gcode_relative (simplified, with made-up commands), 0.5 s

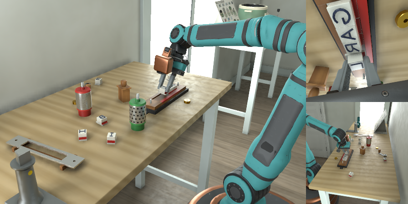R 464 -8 59, 9 43 -90, -99 -5 -12, 26. Camera -145 943 518, 52 -74 -42, -82 -58 2

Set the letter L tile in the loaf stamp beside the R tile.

G91 G1 X-0.3 Y-2.2 Z-3.8 A-1.0 B0.0 C0.0 S20.3
